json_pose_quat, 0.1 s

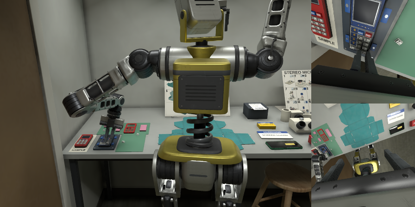R 338 -47 554, 0 0 -100, 0 -100 0, 110. L 192 446 36, -28 20 -94, 9 -97 -24, 12. Base. Camera -869 4 589, 94 17 -31, 17 -98 -3
{"right": {"position": [0.338, -0.047, 0.554], "rotation": [0.001, -1.000, 0.000, 0.000], "gripper": 0.110}, "left": {"position": [0.192, 0.446, 0.036], "rotation": [0.112, -0.982, -0.063, 0.137], "gripper": 0.012}, "base": [0.000, 0.000, 0.000]}

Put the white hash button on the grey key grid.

{"left": {"position": [0.193, 0.446, 0.034], "gripper": 0.009}}
